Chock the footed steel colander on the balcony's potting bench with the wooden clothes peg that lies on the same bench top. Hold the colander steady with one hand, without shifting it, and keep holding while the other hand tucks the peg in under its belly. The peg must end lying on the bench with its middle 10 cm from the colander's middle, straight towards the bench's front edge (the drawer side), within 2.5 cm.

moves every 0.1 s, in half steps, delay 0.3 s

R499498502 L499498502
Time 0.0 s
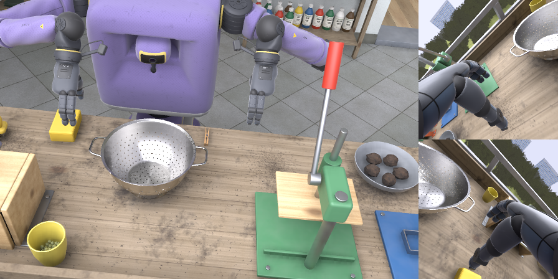C544 R432680456500600500494500400082t517489604i526592607m507592607e365659507 L546674461499600500507500600083t517511604i526408607m507408607e604667520

hold
R499500502e501498503 L499498502e499496502
Re500494506 Le500490506
Re499490508 L499498504e500486511
Re499488508 Le502484511
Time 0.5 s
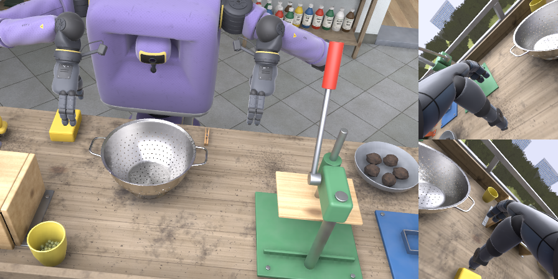C544 R432680456500600500494500400082t517489604i526592607m507592607e365659507 L546674460499600501507499600083t517511604i526408607m507408607e604667520

Re500484511 L499502502e502480513
Re500480513 Le501476515
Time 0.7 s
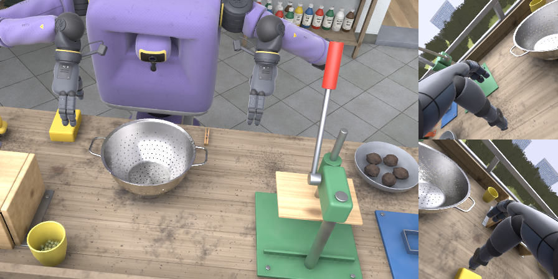C544 R432680456500600500494500400082t517489604i526592607m507592607e365658508 L546674460499600501507500600083t517511604i526408607m507408607e604666521

Re500478513 L499498502e501472515
R499500504e500482511 Le502474513
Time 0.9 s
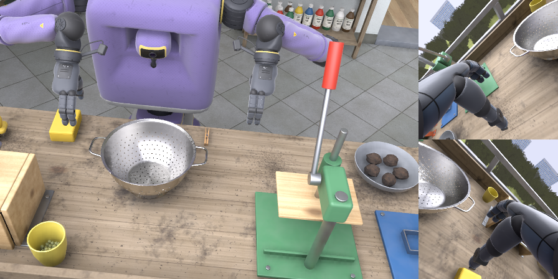C544 R432680456500600500494500400082t517489604i526592607m507592607e364656509 L546674461499600501507500600083t517511604i526408607m507408607e605664522

Re502484511 Le500478513
Re502480511 L499498502e500476513
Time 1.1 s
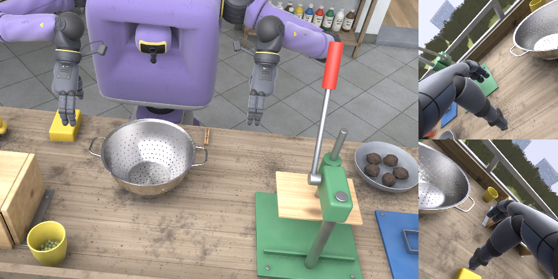C544 R432679456500600500494500400082t517489604i526592607m507592607e364654510 L546674460499600501507499600083t517511604i526408607m507408607e605661524

Re503480510 Le500474511
R499498504e502484507 L501496504e499480508
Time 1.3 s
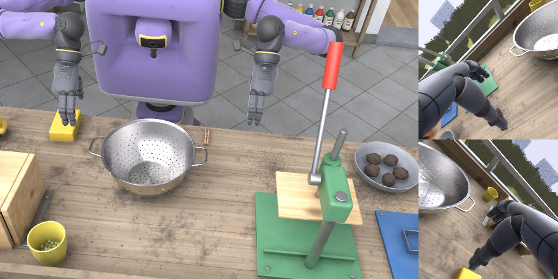C544 R432680456500600500494500400082t517489604i526592607m507592607e364652512 L546674461499600501507500600083t517511604i526408607m507408607e605658526

Re502488505 Le498486506
R499496502
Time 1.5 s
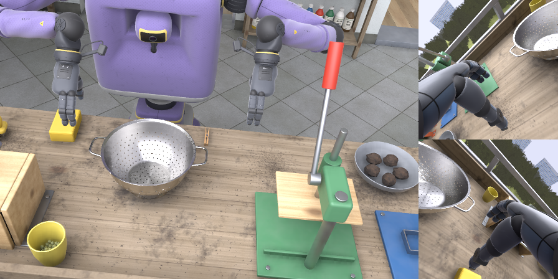C544 R432680456500600500494500400082t517489604i526592607m507592607e364649513 L546674460499600501507499600083t517511604i526408607m507408607e605655527

hold
hold
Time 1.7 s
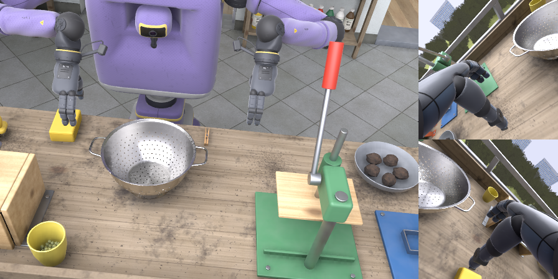C544 R432680456500600500494500400082t517489604i526592607m507592607e365647514 L546674461499600501507499600083t517511604i526408607m507408607e606652529

hold
hold
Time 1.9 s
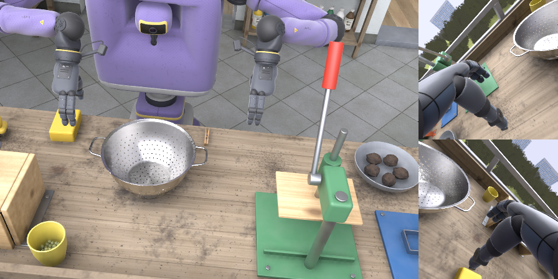C544 R432680456500600500494500400082t517489604i526592607m507592607e365647514 L546674461499600501507499600083t517511604i526408607m507408607e606651529

hold
R502496501498494499500t500502501i500498500m500498500 L496500505496504499500t500498501i500502500m500502500
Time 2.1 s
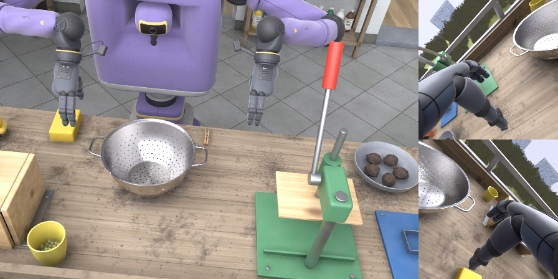C544 R432680456500600500494500400082t517489604i526592607m507592607e365647514 L546675461499600501507499600083t517511604i526408607m507408607e606651529

R508496501496488499500t500511501i500488500m500488500 L490506509493510495500t500489501i500512500m500512500
R515494499496480499500t500511501 L484514515489518494500
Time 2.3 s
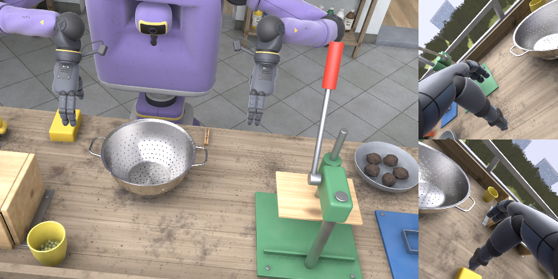C544 R432680456500600500494500400082t517489604i526592607m507592607e365647514 L546674461499600501507499600083t517511604i526408607m507408607e606651529

R522494497494470498500t500513501i500489500m500489500 L477522522488524493500t500487501i500511500m500511500
R525494496493466495500t500512500i500488500m500488500 L477526523484526490500t500488500i500512500m500512500
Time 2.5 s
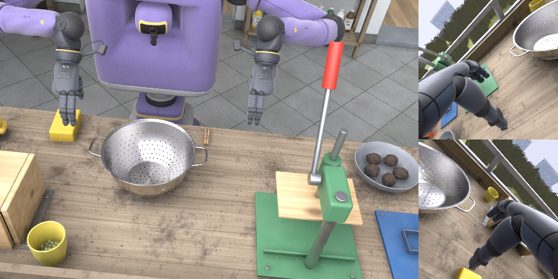C544 R432680456500600499496499400082t517490604i526591607m507591607e364647514 L545675461499600500508500600083t517510604i526409607m507409607e606651530

R525494496493464495500t500512500i500488500m500488500 L474528525483528489500t500488500i500512500m500512500
R527494497493464495500t500511500i500488500m500488500e499498502 L474528525483530489500t500489500i500512500m500512500
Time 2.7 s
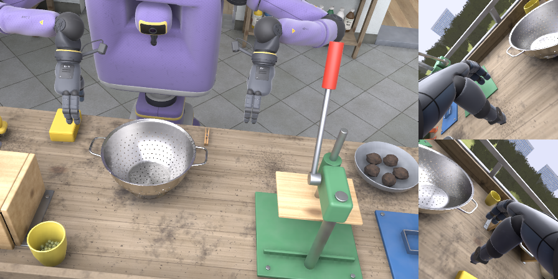C544 R434679455501600498503498400069t517498606i526583607m507583607e364647515 L544676462502600496515504599069t517502606i526417607m507417607e607652531

R527496495492464497500t500503500i500498500m500499500 L474528525484530490500t500489500i500512500m500512500
R525494494492464497500t501514498i500491498m500495499 L474528525484530492500t500490500i500511500m500511500
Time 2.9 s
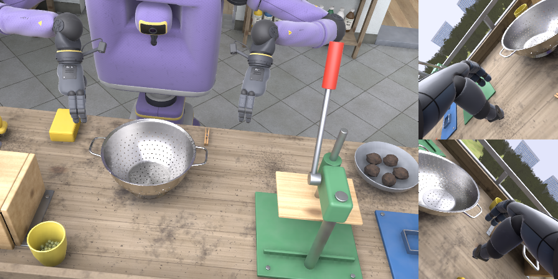C544 R437679455503600496516495401057t517504606i526577607m507577607e364648515 L542679464504599490524509597057t517496606i526423607m507423607e608653533

R527496497493464495500t500502500i500495500m500495500 L474528525482530491500t500492500i500506500m500506500
R527494497493464495500t500503500i500495500m500495500 L476528525483530489500t500497500i500504500m500504500
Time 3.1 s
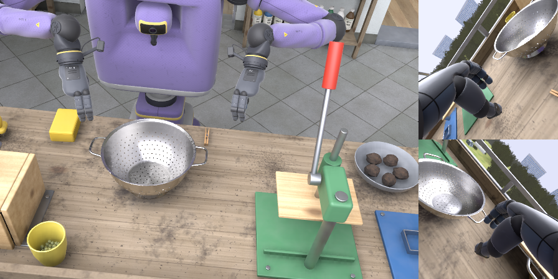C544 R440679454505600494529492405042t517511606i526569607m507569607e364648515 L539683466507598483535514592042t517489606i526431607m507431607e608653535

R527496497493464495500t500510498i500492498m500496499 L474528525484528490500t500501500m500501500
R525502494493464495500t500499500i500499500m500499500 L474528525484528492500t500495498i500506498m500503499
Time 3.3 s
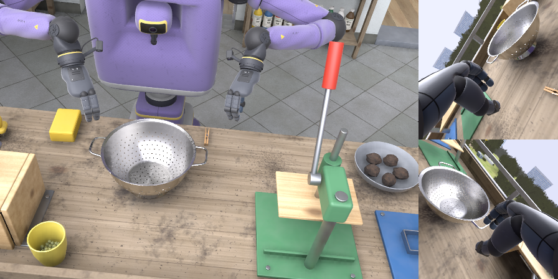C544 R443678453507599492542490410037t517515606i526568607m507568607e364648515 L536686469507597476546518587028t517482606i526438607m507438607e609654538

R525508494492464497500t500498500 L474528525482530491500t500498500i500500499m500500499
R527516495492466497500i500502501m500502501 L476530525483530489500i500499500m500499500
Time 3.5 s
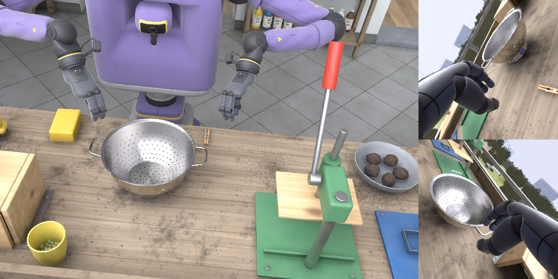C544 R446678452510599490554487417030t517518606i526563606m507563606e364648515 L533689471508594468557522579022t517479606i526441607m507441607e610654539

R527522497494468498500 L476532525484530490500
R520520499496476499500 L473536526484528490500
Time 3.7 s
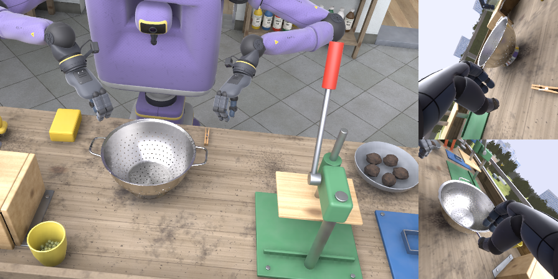C544 R449678452513599489565484425022t517523605i526561606m507561606e365649514 L530693473507592462565525572021t517479606i526443607m507443607e610656541

R513514500496484499500 L473536526482528491500
R504506499498492499500 L473534526484528492500
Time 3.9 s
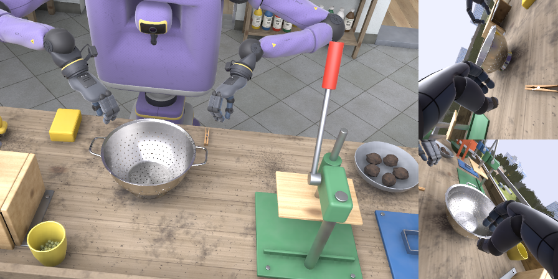C544 R452680451515598488574481435028t517519605i526562606m507562606e367651513 L528696476506589455574527562019t517477606i526443606m507443606e610657542

L476534525486526491500
L482526519489520494500
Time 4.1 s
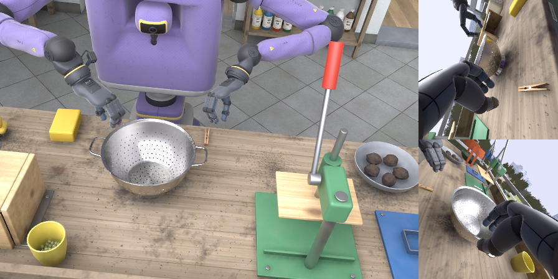C544 R454683450517598489580480443029t517518605i526562607m507562607e369653512 L525700478504586449581527552020t517478606i526442606m507442606e610659543

L489514513492514497500
L494506506
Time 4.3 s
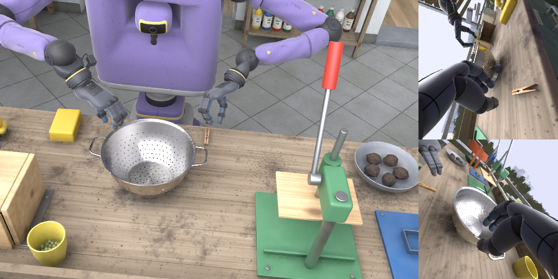C544 R455684450517598488581479446029t517518605i526562607m507562607e370653512 L522704481501582443587528541020t517478606i526442606m507442606e610661544

hold
hold
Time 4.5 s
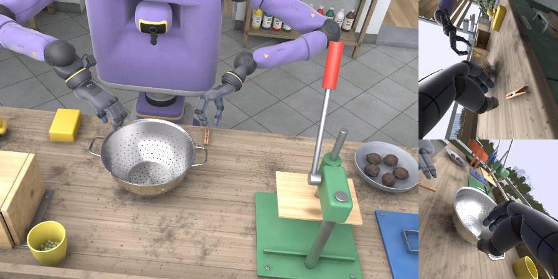C544 R455684450517598488581479446029t517518605i526562607m507562607e370653512 L520707483498580440591527533020t517478606i526442606m507442606e609662545

L501496503
hold
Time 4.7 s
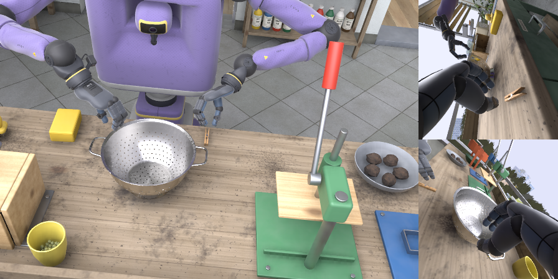C544 R455684450517598488581479446029t517518605i526562607m507562607e370653512 L519708483497579438592527529020t517478606i526442606m507442606e609663545

hold
R500496506 L499496504
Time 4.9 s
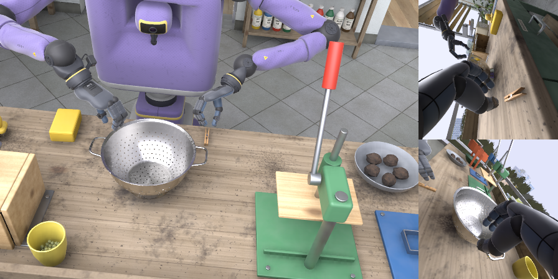C544 R455684450517598488581479446029t517518605i526562607m507562607e370653512 L519708483497579438592527529020t517478606i526442606m507442606e609663545

R500494506 L499494504
hold
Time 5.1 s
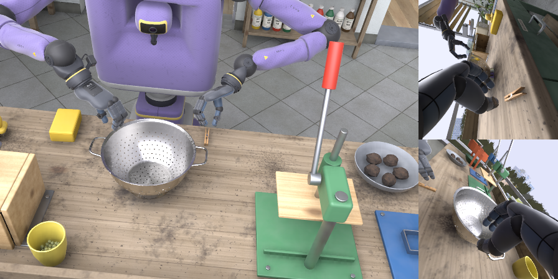C544 R455684450517598488581479446029t517518605i526562607m507562607e370653512 L519708483497579438592527530020t517478606i526442606m507442606e609663545

hold
hold
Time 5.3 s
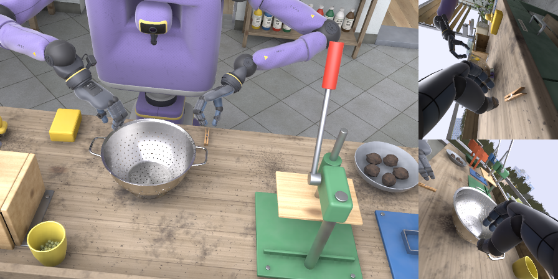C544 R455684450517598488581479446029t517518605i526562607m507562607e370653512 L519708483497579438592527530020t517478606i526442606m507442606e609663545

R502508501 L499502504
R506522500 L498508506
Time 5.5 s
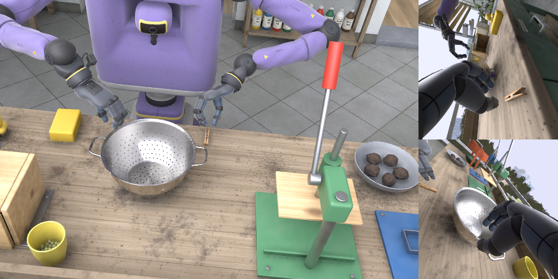C544 R455683450517598488581479446029t517518605i526562607m507562607e370653512 L519708483497579439592527530020t517478606i526442606m507442606e609663545

R511538498 L497518509
R511544498t500505500i500495500m500495500e514516497 L496524511
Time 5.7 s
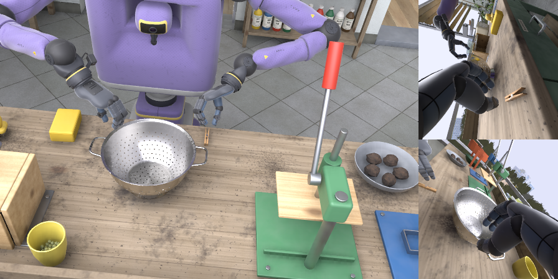C544 R455683450517598488581479446029t517518605i526562607m507562607e370653512 L519708483497579439592527530020t517478606i526442606m507442606e609663545

R507540498 L498528512
R504528499i500495500m500495500 L497526514
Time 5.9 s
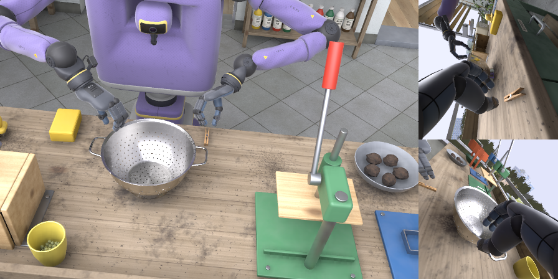C544 R456686450517598488581479446029t517518605i526562607m507562607e370654512 L519709484497579438592527530020t517478606i526442606m507442606e609663545

R502514501t500503500i500495500m500495500 L496520511
Rt500503500i500495500m500495500 L498512506499500497500
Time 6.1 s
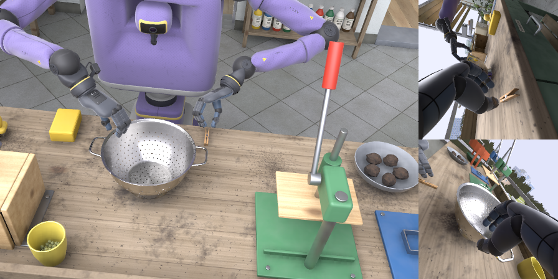C544 R457691449517598489581479446027t517519605i526561607m507561607e372656512 L519712485497579438592527530020t517478606i526442606m507442606e609665546

Rt500503500 L499504504
Rt500503500 L499500504500500500500
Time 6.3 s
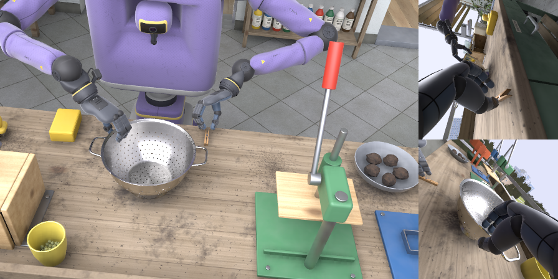C544 R458695449517598489581479446020t517522605i526558607m507558607e373658512 L519715486497579438592527530020t517478606i526442606m507442606e608667547

Rt500501500i500498500
Rt500505499i500495498m500497499
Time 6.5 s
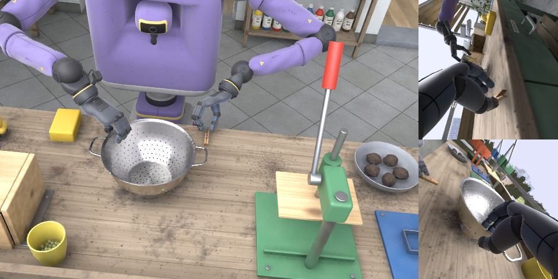C544 R458695449517598488581479446015t517524605i526554607m507554607e373658512 L518717486497579438592527530020t517478606i526442606m507442606e608668547

Rt500504500i500495500m500495500
Ri500495500m500495500
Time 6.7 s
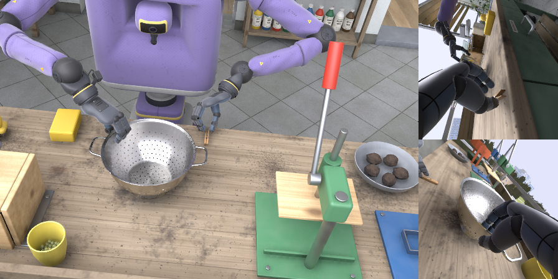C544 R458695449517598488581479446012t517525605i526553607m507553607e373658512 L518717487497579438592527530020t517478606i526442606m507442606e608668547

Rt500503501i500496501m500496501
Rt499503500i500501500m500501500
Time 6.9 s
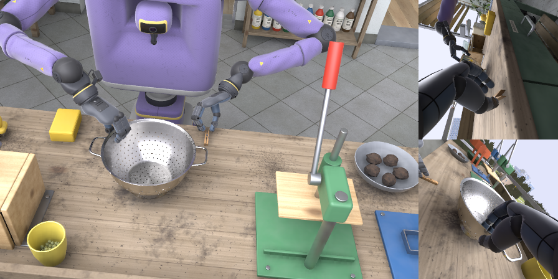C544 R458695449517598488581479446009t517526605i526552606m507552606e373658512 L518717486497579438592527530020t517478606i526442606m507442606e608668547

Rt499504500
Rt500505500
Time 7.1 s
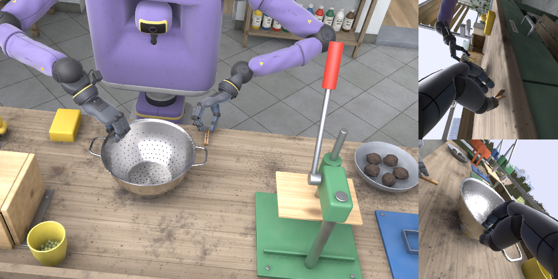C544 R458695449517598488581479446004t517529605i526549607m507549607e373658512 L518717486497579438592527530020t517478606i526442606m507442606e608668547

Rt500501499i500498499m500498499
Rt500504498i500495498m500496499
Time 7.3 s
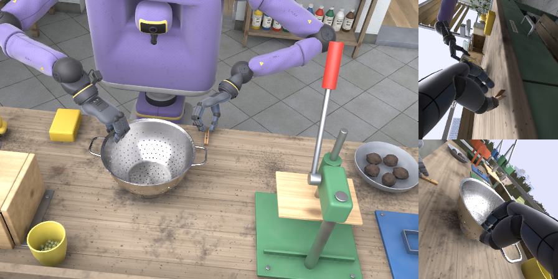C544 R458695449517598488581479446002t517530606i526548607m507548607e373658512 L518717486497579438592527530020t517478606i526442606m507442606e608668547

Rt501507497i500493497m500495498
Rt501509497i500493497m500496499
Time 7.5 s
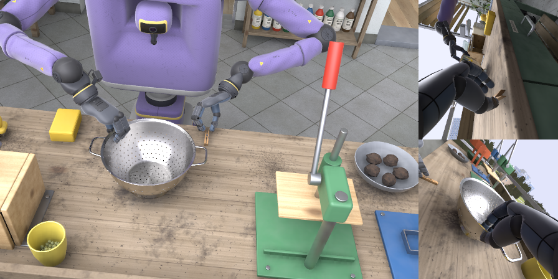C544 R458695449517598488581479446002t517532606i526550607m507550607e373658512 L518717486497579438592527530020t517478606i526442606m507442606e608668547

hold
L499500502
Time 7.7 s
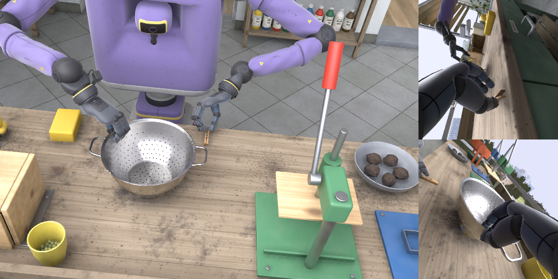C544 R458695449517598488581479446000t517532605i526548606m507549606e373658512 L518717486497579438592527530020t517478606i526442606m507442606e608668547

L499504502
L499508502
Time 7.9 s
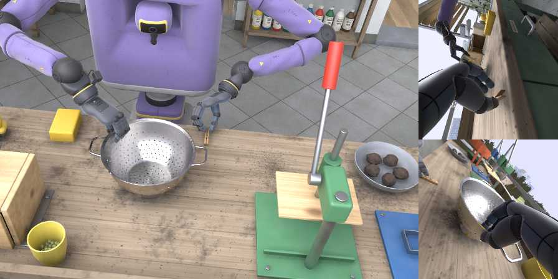C544 R458695449517598488581479446000t517533605i526547606m507547606e373658512 L518717486497579438592527530020t517478606i526442606m507442606e608668547

L499508502
L499506502
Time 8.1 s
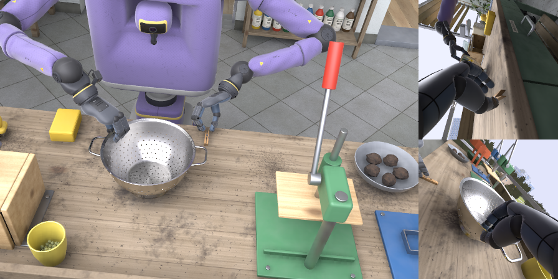C544 R458695449517598488581479446000t517533605i526547606m507547606e373658512 L518717486497579438592527530020t517478606i526442606m507442606e608668547

L501506503
L501508503
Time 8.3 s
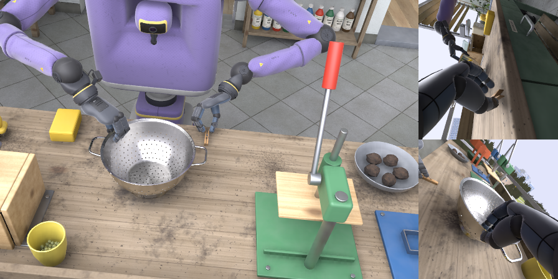C544 R458695449517598488581479446000t517533605i526547606m507547606e373658512 L518718486497579438592527530020t517478606i526442606m507442606e608669547

L499496502
Lt502501500
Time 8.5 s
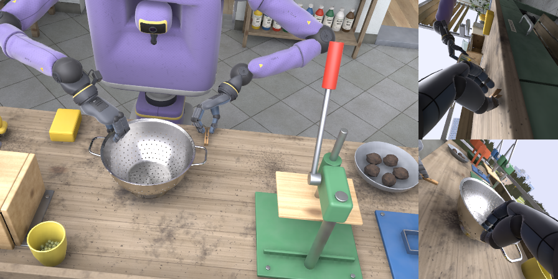C544 R458695449517598488581479446000t517533605i526547606m507547606e373658512 L518719486497579438592527530020t517477606i526442606m507442606e607669547

hold
hold
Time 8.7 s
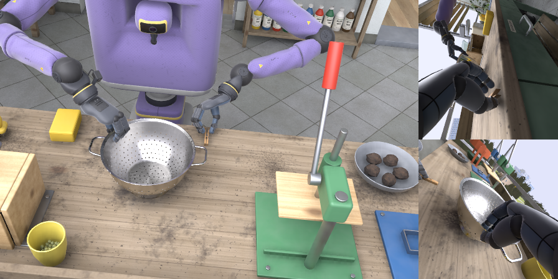C544 R458695449517598488581479446000t517533605i526547606m507547606e373658512 L518719487497578438592527529019t515477606i526442606m507442606e607669548

hold
hold
